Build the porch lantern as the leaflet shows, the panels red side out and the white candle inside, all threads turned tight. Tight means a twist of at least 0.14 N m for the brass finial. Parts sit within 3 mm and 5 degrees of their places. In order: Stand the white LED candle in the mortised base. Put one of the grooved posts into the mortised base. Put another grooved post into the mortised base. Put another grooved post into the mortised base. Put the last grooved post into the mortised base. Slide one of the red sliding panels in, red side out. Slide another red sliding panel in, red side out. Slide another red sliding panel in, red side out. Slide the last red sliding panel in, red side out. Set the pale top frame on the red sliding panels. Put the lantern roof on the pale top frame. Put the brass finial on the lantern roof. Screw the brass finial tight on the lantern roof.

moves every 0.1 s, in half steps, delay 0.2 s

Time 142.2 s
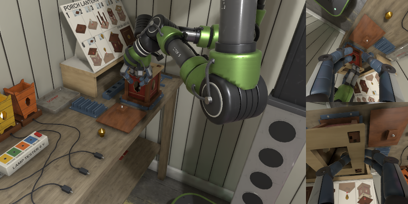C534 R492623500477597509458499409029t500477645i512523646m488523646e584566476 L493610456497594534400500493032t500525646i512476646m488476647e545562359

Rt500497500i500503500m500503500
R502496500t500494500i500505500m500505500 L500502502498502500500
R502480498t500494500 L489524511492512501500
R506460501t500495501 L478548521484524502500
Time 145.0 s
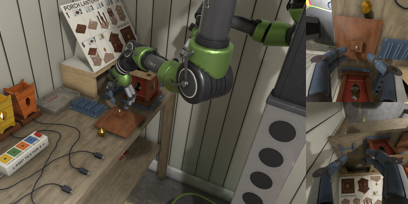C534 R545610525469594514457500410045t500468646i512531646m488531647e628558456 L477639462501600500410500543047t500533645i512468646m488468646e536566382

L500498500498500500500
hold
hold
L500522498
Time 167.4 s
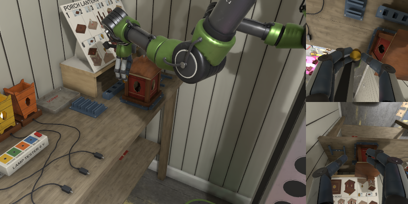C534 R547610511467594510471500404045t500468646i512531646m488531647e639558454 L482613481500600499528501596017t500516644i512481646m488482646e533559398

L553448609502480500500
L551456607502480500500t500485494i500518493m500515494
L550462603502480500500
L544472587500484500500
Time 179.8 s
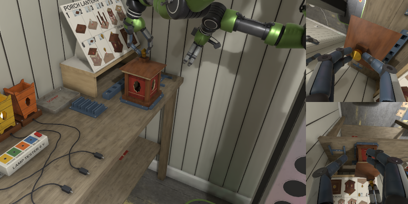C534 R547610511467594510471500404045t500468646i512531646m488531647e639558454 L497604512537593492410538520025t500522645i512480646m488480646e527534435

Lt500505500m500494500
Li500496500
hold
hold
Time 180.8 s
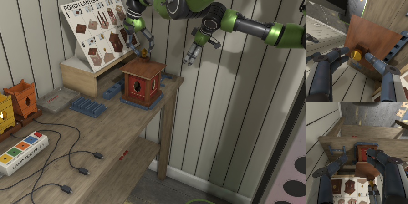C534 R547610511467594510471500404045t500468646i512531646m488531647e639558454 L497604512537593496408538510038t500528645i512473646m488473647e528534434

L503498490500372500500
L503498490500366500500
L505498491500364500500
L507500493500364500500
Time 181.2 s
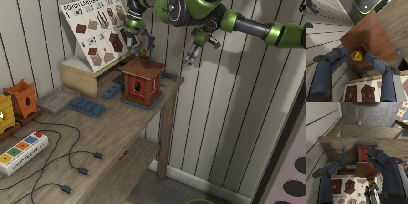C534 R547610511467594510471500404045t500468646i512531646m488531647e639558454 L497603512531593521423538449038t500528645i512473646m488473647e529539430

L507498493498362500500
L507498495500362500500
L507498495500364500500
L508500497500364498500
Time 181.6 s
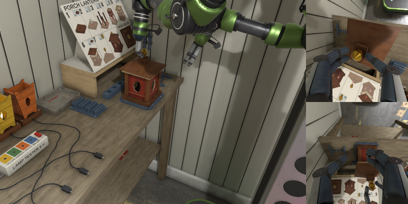C534 R547610511467594510471500404045t500468646i512531646m488531647e639558454 L498603512506593538484538409038t500528645i512473646m488473647e532542427

L506498499500364498500
L506498499500362498500
L506498501500362498500
L506500501500362498500
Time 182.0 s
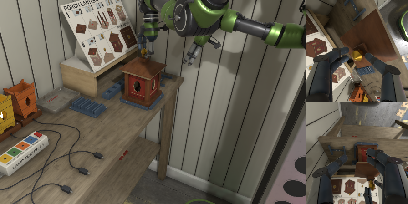C534 R547610511467594510471500404045t500468646i512531646m488531647e639558454 L498603512477592531555538426038t500528645i512473646m488473647e533543428

L504498502500364500500
L502498502500364500500
L500498504502364500500
L500498504502362500500
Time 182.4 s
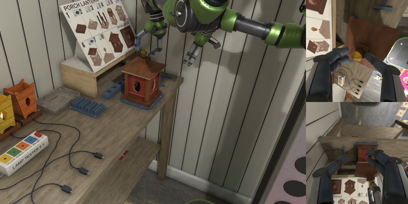C534 R547610511467594510471500404045t500468646i512531646m488531647e639558454 L498603512462592504592538488038t500528645i512473646m488473647e534540431

L500498504502362500500
L498498502502362500500
L496498500502364500500
L496498500502368500500
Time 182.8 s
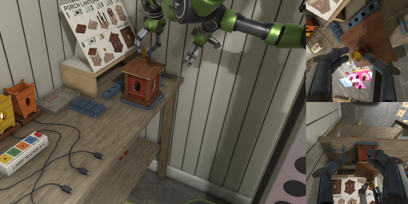C534 R547610511467594510471500404045t500468646i512531646m488531647e639558454 L498604513471592475571538559038t500528645i512473646m488473647e532535435

L496498500502386500500
L498498500502412500500
L500498498502446500500
hold
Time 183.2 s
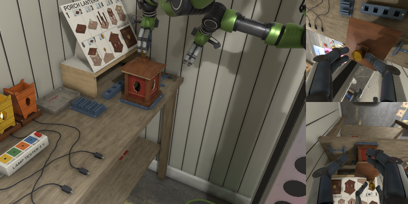C534 R547610511467594510471500404045t500468646i512531646m488531647e639558454 L497604513493593463517538591038t500528645i512473646m488473647e530531438

hold
hold
hold
Lt500497500i500504500m500504500
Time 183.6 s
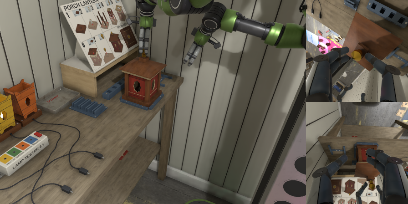C534 R547610511467594510471500404045t500468646i512531646m488531647e639558454 L498604513498593463506537593038t500528645i512473646m488473647e529531438

Lt500490500i500510500m500510500
Lt500495499i500504499m500504499
Lt500499500i500502500m500502500
Lt500499500i500501500m500501500
Lt500490497i500507498m500508498
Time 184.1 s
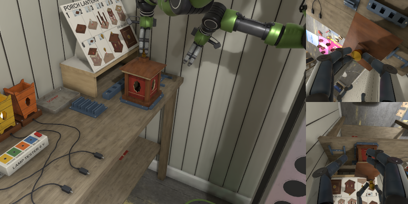C534 R547610511467594510471500404045t500468646i512531646m488531647e639558454 L497604513498593463507537593027t500523645i512479646m488479646e529531438

Lt500481493i500514495m500515495
Lt500478491i500516494m500517494
L502498498500504500500t500480491
L504498498500522500500i500515495m500516494
L505498495500548502500t500481492
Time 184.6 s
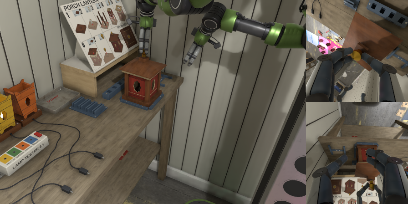C534 R547610511467594510471500404045t500468646i512531646m488531647e639558454 L497604513497593463507537592019t500518644i512482645m488482646e529531438

L507498493500582502500
L507498493500610500500
L507498493500628500500
L507498493500634498500
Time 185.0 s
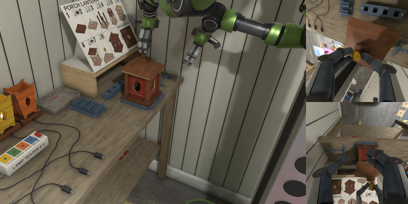C534 R547610511467594510471500404045t500468646i512531646m488531647e639558454 L498604513482593467543538582019t500518644i512482645m488482646e531534436

L505498491500636500500
L503498492498638498500t500482493
L503498490498638500500
L501498490498636500500
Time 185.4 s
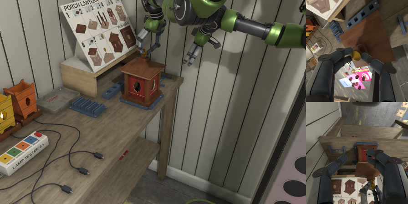C534 R547610511467594510471500404045t500468646i512531646m488531647e639558454 L498604512463592490589538526019t500518644i512482645m488482646e533539432

L501498490498636500500
L499498490498636498500
L497498492498636498500
L495498493498636500500
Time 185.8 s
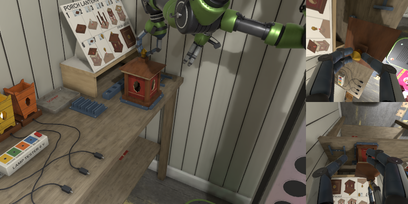C534 R547610511467594510471500404045t500468646i512531646m488531647e639558454 L498604512467592519580538454019t500518644i512482645m488482646e534542429

L495498495498638500500t500483493i500513495m500515495
L495498495498638500500
L496498496498638500500
L494498497500638500500
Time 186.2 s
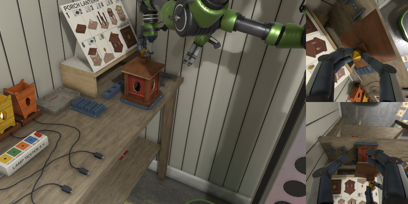C534 R547610511467594510471500404045t500468646i512531646m488531647e639558454 L497604512491593537522538410019t500518644i512482645m488482646e532543427

L496498498500638500500
L496498498500638500500
L496498500498636502500
L496498500500636502500
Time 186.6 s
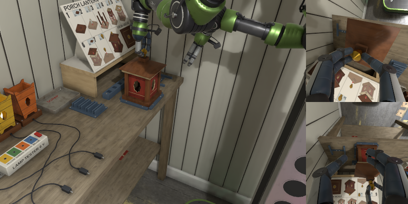C534 R547610511467594510471500404045t500468646i512531646m488531647e639558454 L497604512521593532450538422019t500518644i512482645m488482646e530540429

L498498502500636502500
L500498502500634502500
L500498502500614502500
L500498500500590502500
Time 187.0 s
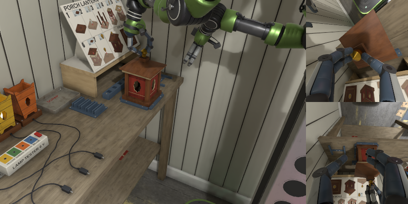C534 R547610511467594510471500404045t500468646i512531646m488531647e639558454 L497604512537593507409538482019t500518644i512482645m488482646e528536433

L500498498500554500500
hold
L502498496502508500500
hold
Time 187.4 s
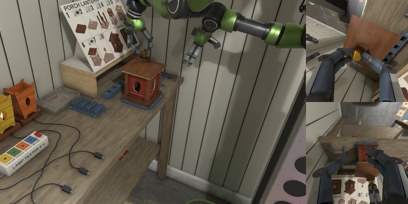C534 R547610511467594510471500404045t500468646i512531646m488531647e639558454 L497604512536593491409537520019t500518644i512482645m488482646e527533435

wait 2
Lt500492497i500507498m500507497
Lt500499500i500501500m500501500
Lt500501500i500499500m500499500
Lt500502500i500497500m500497500
Lt500503500i500496500m500496500
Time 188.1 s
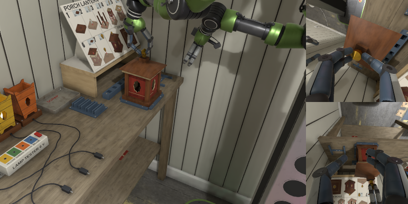C534 R547610511467594510471500404045t500468646i512531646m488531647e639558454 L497604512536593492409537521023t500521644i512481646m488481646e528534435

Lt500506500i500494500m500493500
L502498498t500506500i500494500
Lt500504501i500496501
Lt500502501
Lt500501501
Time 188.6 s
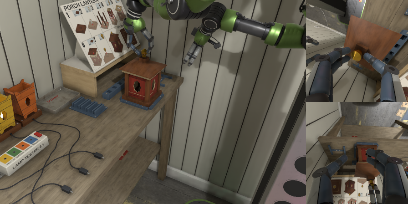C534 R547610511467594510471500404045t500468646i512531646m488531647e639558454 L497604512536593492410537521035t500526644i512475646m488474646e528534435

Li500499500
hold
L502498496500488500500
L501496494500466500500
L501496492500434500500
L501498490500402500500
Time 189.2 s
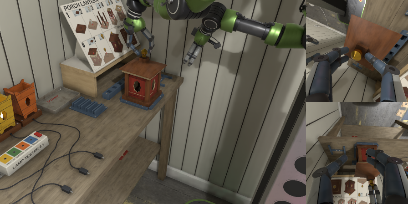C534 R547610511467594510471500404045t500468646i512531646m488531647e639558454 L497604512537593494408537514038t500528646i512473647m488473646e528534434

L503498490500380500500
L505498489500368500500
L505498491500364500500
L505498491500364500500
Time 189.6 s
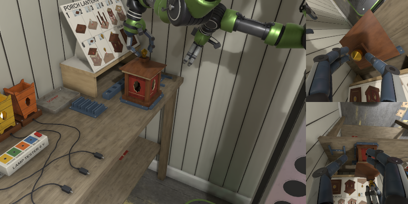C534 R547610511467594510471500404045t500468646i512531646m488531647e639558454 L497603512533593518418538457038t500528646i512473647m488473646e529539431

L505498493500364500500
L507500493500364500500
L507500495500364500500
L508500497500362500500
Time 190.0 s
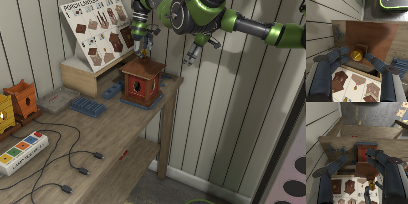C534 R547610511467594510471500404045t500468646i512531646m488531647e639558454 L497603511510593537475538411038t500528646i512473647m488473646e531542427

L508498497500362500500
L506498499500362498500
L506498499500364498500
L506498501500364498500
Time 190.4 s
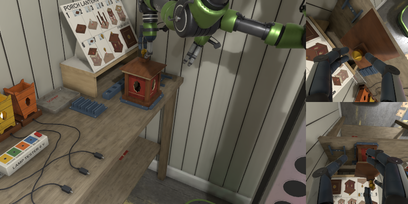C534 R547610511467594510471500404045t500468646i512531646m488531647e639558454 L498604512480592532547538420038t500528646i512473647m488473646e533543427

L506498503500364500500
L504498504502362500500
L502498504502362500500
L500498502502362500500
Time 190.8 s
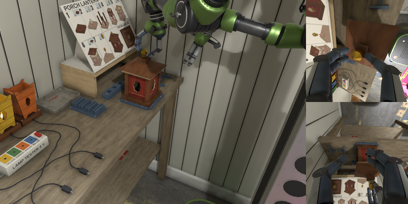C534 R547610511467594510471500404045t500468646i512531646m488531647e639558454 L498604512463592508590538479038t500528646i512473647m488473646e534541430

L500498502502364500500
L498498502502364500500
L498498502502364500500
L496498502502362500500
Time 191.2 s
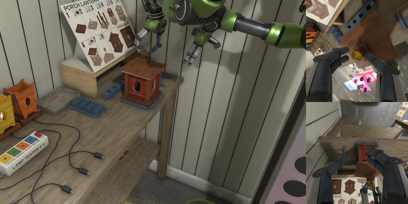C534 R547610511467594510471500404045t500468646i512531646m488531647e639558454 L498604512468592479577538551038t500528646i512473647m488473646e532536435

L496498502502376500500
L496498500502396500500
L498498498502430502500
L500498496502462502500
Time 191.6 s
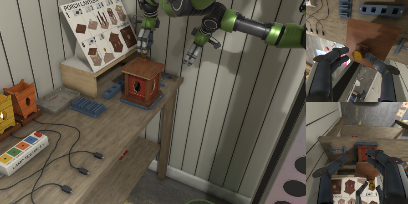C534 R547610511467594510471500404045t500468646i512531646m488531647e639558454 L498604513491592463522538590038t500528646i512473647m488473646e530531438

L502498498
hold
hold
L502498496500500500500
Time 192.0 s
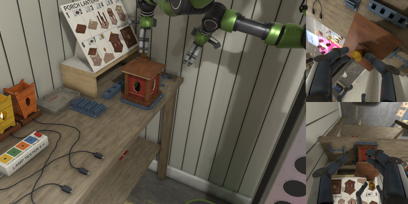C534 R547610511467594510471500404045t500468646i512531646m488531647e639558454 L498604513497593463506538592038t500528646i512473647m488473646e530532438

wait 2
Lt500496500i500504500m500503500
Lt500492500i500508500m500507500
L502498498t500494498i500505499m500504499
Lt500497500i500502500m500502500
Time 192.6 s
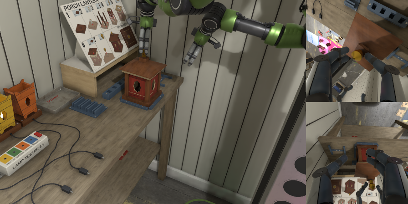C534 R547610511467594510471500404045t500468646i512531646m488531647e639558454 L498604513497593462506538592031t500524646i512476647m488476646e530532438

Lt500501500i500505500m500504500
Li500504501m500503501
Li500504500m500504500
Lt500498500m500501500
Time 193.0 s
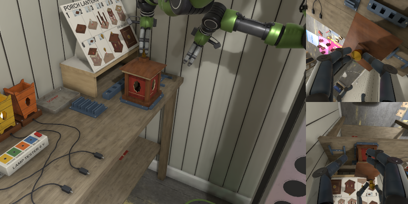C534 R547610511467594510471500404045t500468646i512531646m488531647e639558454 L498604513497593462506538592025t500523645i512481647m488480646e530531438

Lt500488496i500508497m500507497
Lt500480492i500514494m500513495
L502498498500504500500t500483493
L504498496500522500500t500484494i500513495m500512496
L505498495500548498500
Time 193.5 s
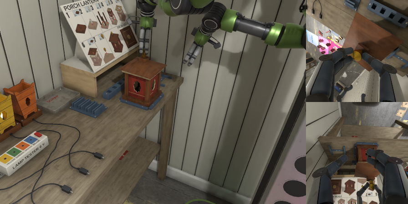C534 R547610511467594510471500404045t500468646i512531646m488531647e639558454 L498604513497593462507538592019t500519644i512483646m488482645e530531438

L507500495500582498500i500514495m500512496
L507500493500610498500t500484494
L507500493500628500500
L507498491500634500500t500483494m500513496
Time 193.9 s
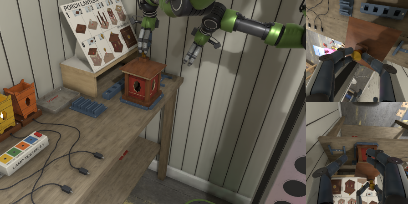C534 R547610511467594510471500404045t500468646i512531646m488531647e639558454 L498604513483593466543538582019t500519644i512483646m488483645e531533437

L505498491500636498500
L503498490500638498500
L501500490500638498500
L501500490500636498500
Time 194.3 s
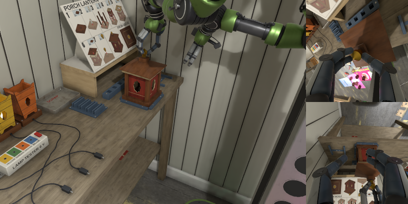C534 R547610511467594510471500404045t500468646i512531646m488531647e639558454 L498604512464593489589538526019t500519644i512483646m488483646e533538433

L501500490500636500500t500485494i500513495m500512496
L499500490500636500500
L497498492500636500500
L495498493498636500500
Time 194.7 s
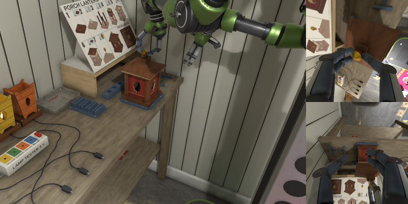C534 R547610511467594510471500404045t500468646i512531646m488531647e639558454 L498604512467593519580538454019t500519644i512483646m488483646e534542428

L495500495498638500500
L495500495498638500500
L496498496500638500500
L496498496500638500500
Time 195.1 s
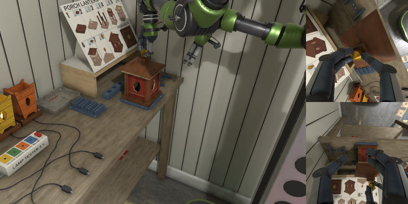C534 R547610511467594510471500404045t500468646i512531646m488531647e639558454 L497604511491593537522538410019t500519644i512483646m488483646e532543427

L496500498500638500500
L496500500500638500500
L496498500500636500500
L498498502500636502500
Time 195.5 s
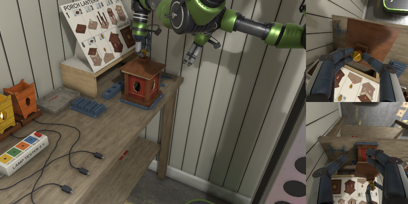C534 R547610511467594510471500404045t500468646i512531646m488531647e639558454 L497604512521592532450538422019t500519644i512483646m488483646e530541429

L498498502500636502500
L498500504500634502500
L500498502500616502500
L500498500502590502500
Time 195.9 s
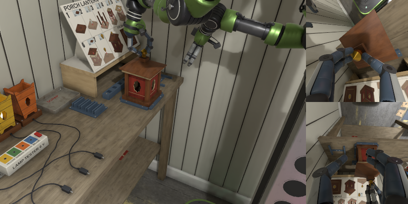C534 R547610511467594510471500404045t500468646i512531646m488531647e639558454 L497604512537592506409538482019t500519644i512483646m488483646e528536433

L502498498502554500500
L502498498
hold
hold
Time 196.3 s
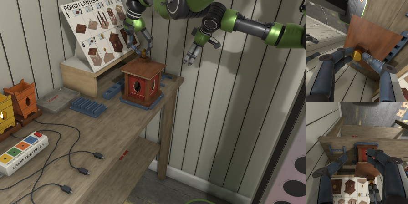C534 R547610511467594510471500404045t500468646i512531646m488531647e639558454 L497604512537593491410538520019t500519644i512483646m488483646e527533435

hold
Lt500493498i500506498m500506498
Lt500499500i500501500m500501500
Lt500501500i500499500m500499500
Lt500502500i500497500m500497500
Lt500503500i500496500m500496500
Lt500506500i500492500m500493500
Lt500507500m500494500
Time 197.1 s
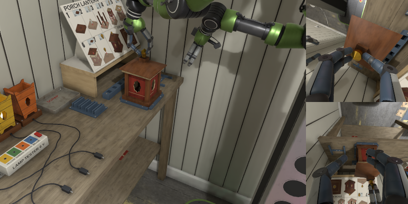C534 R547610511467594510471500404045t500468646i512531646m488531647e639558454 L497604512537592492410538520025t500522645i512480646m488480646e527533435

Lt500504500
hold
hold
hold
Lt500500501
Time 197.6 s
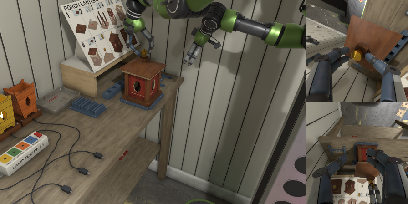C534 R547610511467594510471500404045t500468646i512531646m488531647e639558454 L497604512537592492410538520037t500528645i512474646m488474646e527533435

L502498496500488500500
L501498494500468500500
L501498492500436500500
L501498490500402502500
L503498490500378502500
L503498490500368500500
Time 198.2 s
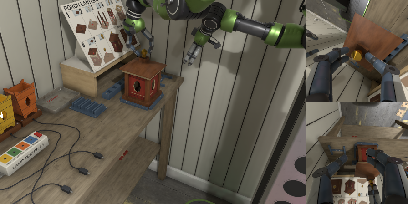C534 R547610511467594510471500404045t500468646i512531646m488531647e639558454 L497604512538592500408538499037t500528646i512474646m488474646e528536433

L505498491500364500500
L505498491498364500500
L507498493498364500500
L507498495498364500500
